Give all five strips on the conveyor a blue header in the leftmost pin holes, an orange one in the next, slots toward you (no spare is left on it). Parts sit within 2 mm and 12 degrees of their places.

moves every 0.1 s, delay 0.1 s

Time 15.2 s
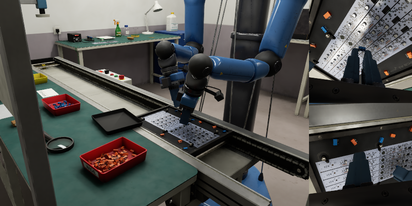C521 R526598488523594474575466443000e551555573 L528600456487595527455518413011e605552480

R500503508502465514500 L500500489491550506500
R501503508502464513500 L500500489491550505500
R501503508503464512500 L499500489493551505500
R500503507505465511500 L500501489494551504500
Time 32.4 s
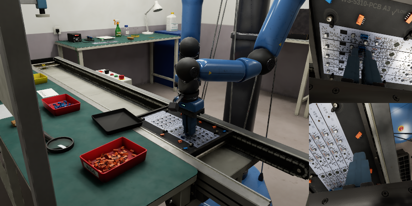C521 R534596484500600500584500554000e545556561 L533606447509599508435499576011e599550478

L500502500
hold
hold
hold
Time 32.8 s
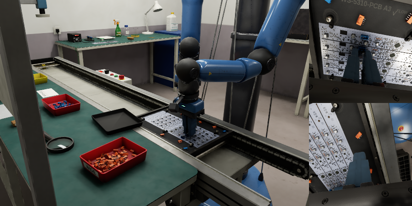C521 R534596484500600500584500554000e545556561 L533607447509599508435499576011e599550478

L500500500500500500510
L500500500500500500505
hold
hold
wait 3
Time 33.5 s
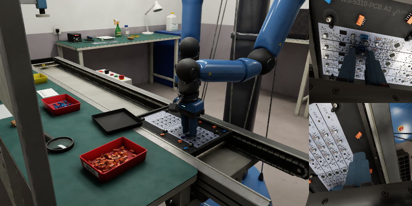C521 R534596484500600500584500554000e545556561 L533607447509599508435499576021e599550478

hold
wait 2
R501500500 L500499500
R504502499 L500498500
R508504497 L500495500
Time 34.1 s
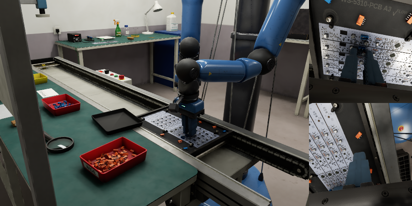C521 R534596484500600500584500554000e545556561 L533607447509599508435499576016e599550478

R513505495 L500490500500499500500
R516507494 L500487500500493500504
R516510494 L501486500501484501500
R515511494500500500500 L501488499502473502500
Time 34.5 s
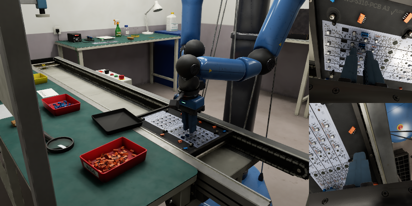C521 R539599482500600500584500554000e544556560 L533603447508599509431499573016e599550478

R512510495 L501491499503462502500
R508509497 L501493499505456502500
R503507499 L502494499506453501500
R501505500 L502493498508452499500
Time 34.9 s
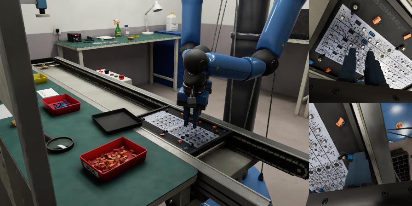C521 R544603480500600500584500554000e545556559 L533599447499599516404494528020e602551478

R500503500 L501494499510453499500
R500502500 L501494499511453498500
L501494498512453496500
L501494498514455495500
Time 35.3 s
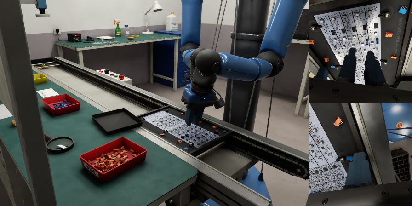C521 R544605480500600500584500554000e545556559 L534596446486596524410497457020e606552478

L501494499515457495500
L501495499513465496500
L501497499509476497500
L500498500505486498500
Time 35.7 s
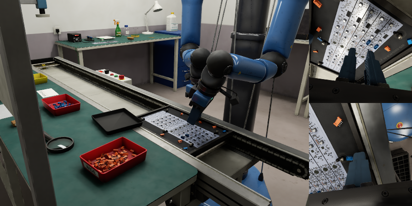C521 R544605480500600500584500554000e545556559 L534594445475592531453516413020e609553478

hold
L500500500
hold
hold
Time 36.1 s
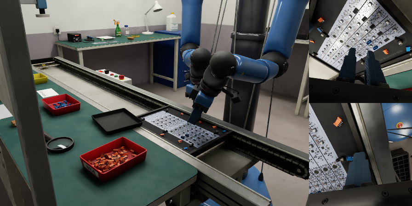C521 R544605480500600500584500554000e545556559 L534593445472591532464521409020e610553478

R498500500
R495501499
R492502499
R490503499
R491503499
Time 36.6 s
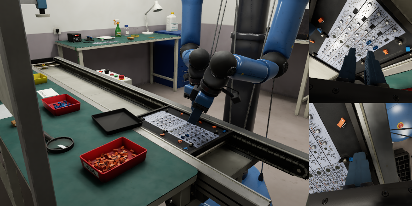C521 R542606480500600500584500554000e544556559 L534593445472591532464521409020e610553478

R493502499
R497502499
R499503500
R500503502
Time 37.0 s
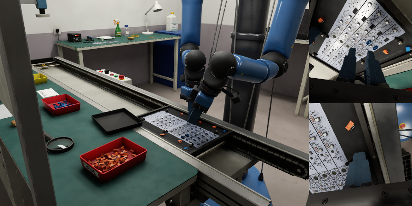C521 R539607479500600500584500554000e544556559 L534593445472591532464521409020e610553478

R499502504
R498501506
R497501507
R495501507
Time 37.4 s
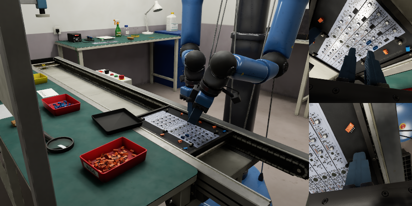C521 R539607480500600499584500554000e544556560 L534593445472591532464521409020e610553478

R493502507
R493501506
R493502505
R494501503
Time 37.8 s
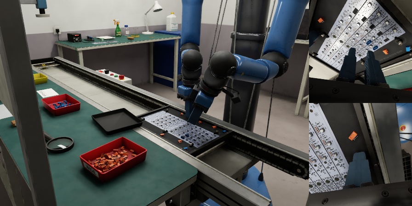C521 R536607483500600499584500554000e545556562 L534593445472591532464521409020e610553478

R496501502
R498499501
R499497500501501501518
R500495498500504501500
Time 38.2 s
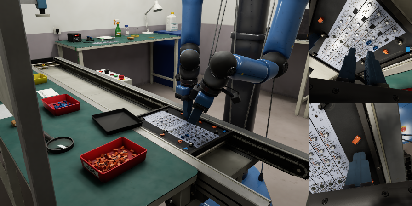C521 R535607484500600500584500554000e545556563 L534593445472591532464521409020e610553478

R501495496500507500500
R502497494500513500500
R502498493500517500500
R501499495500512500500
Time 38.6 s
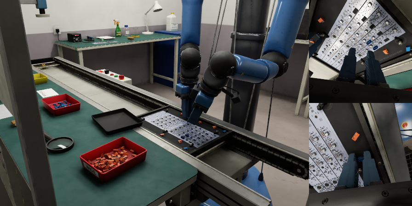C521 R535606482500600500591500540018e544556560 L534593445472591532464521409020e610553478

hold
hold
hold
hold
R500501501
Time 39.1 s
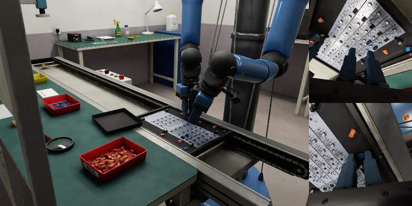C521 R535605481500600500594500534018e544556559 L534593445472591532464521409020e610553478

R500503501
R500504500500499500500
R501505500
R501504501500499500500
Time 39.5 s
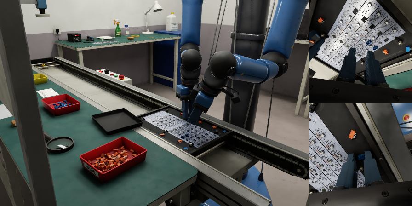C521 R535607481500600500594500535018e544556560 L534593445472591532464521409020e610553478

R500503501500499500482
R500501500
hold
hold
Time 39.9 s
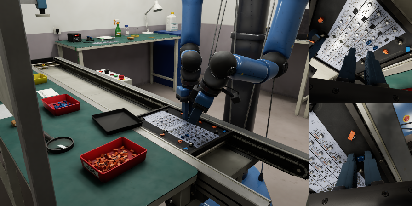C521 R535608481500600500593500536018e544556560 L534593445472591532464521409020e610553478

hold
hold
L500500500501499500500
R500499500 L500500502502495498500
R500497500 L500500504504490497500
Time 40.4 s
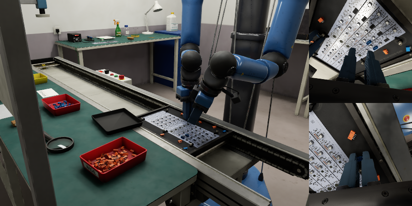C521 R535608481500600500593500536011e544556560 L534593445472590532464521409020e610553478

R500492500 L499501507507482495500
R500488501500502499500 L499502510511474492500
R499487500498510498500 L499502513514468490500
R498487499496519496500 L498502514515465488500
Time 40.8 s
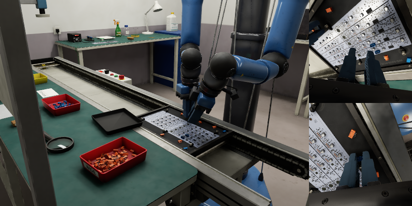C521 R535605481500600500594500534011e544556560 L534594448471589534491533406020e611553479

R496490499494531492500 L498502514516464487500
R495494499493541488500 L498502514516464487500
R494497498494545485500 L499502514516464487500
R494497498495546483500 L499502514517464487500
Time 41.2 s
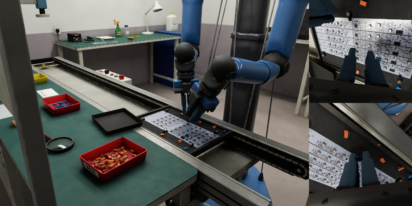C521 R534601480510599489599489491011e545556564 L533595454468586538546550427020e614554482

R494497498497546482500 L498503514518465486500
R494497498499545480500 L498503514518465485500
R494498498500544477500 L499503513518465485500
R494498498502544475500 L499502514519466485500
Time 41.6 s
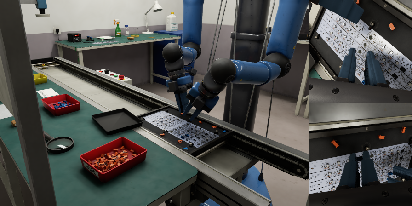C521 R531599479524593473564464432011e547556568 L532596460464583542584549476020e616555484

R494497499504542474500 L498502514519467484500
R494497498505540472500 L498503514519467484500
R495498498507539470500 L498503514518469485500
R495498498508538469500 L497502514517473486500
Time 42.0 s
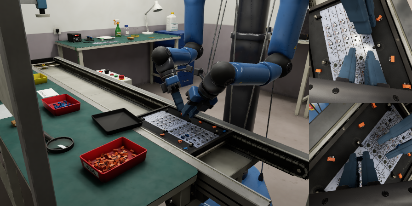C521 R528598478539581456484458410011e551555570 L531598467460579546589522540020e620555487

R494497498509534469500 L495501513513480489500
R495497498509530470500 L494501511508486493500
R496498498507522476500 L495500509504493497500
R497499499505514485500 L496500506502498499500
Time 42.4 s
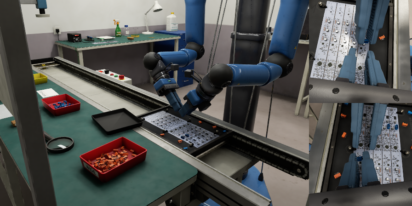C521 R526597478548567444431490428011e552555569 L529598473458577548576501565020e620555488

R499499500503507493500
R500500500501502498500
hold
hold
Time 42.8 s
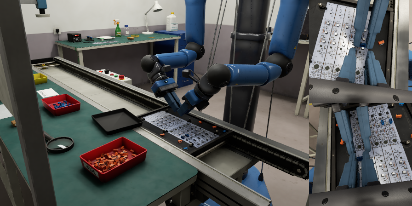C521 R525597477550564442424500435011e552555569 L528598474458576549576500565020e620555488

L500500501
L499500502
L498501503
L498501503
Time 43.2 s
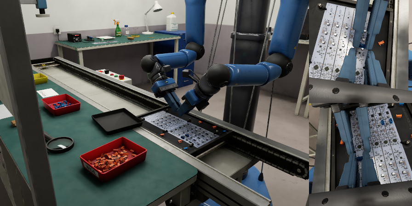C521 R525597477550564442424500435011e552555569 L528598474458576549576500565020e620555488

L498501502
L498501502500500500480
hold
hold
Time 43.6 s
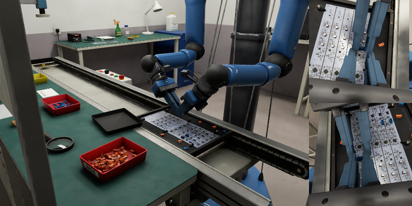C521 R525597477550564442424500435011e552555569 L527599475458576549576500565020e620555488

hold
hold
hold
R500500500500500500510
R500500500500500500505
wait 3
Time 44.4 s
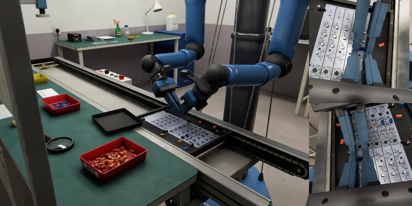C521 R525597477550564442424500435011e552555569 L527599475458576549576500565011e620555488

hold
R500499500
R499498501 L501500499
R498497503499499501500 L502500497499501501500
R496496505498494507500 L504500495495505502500
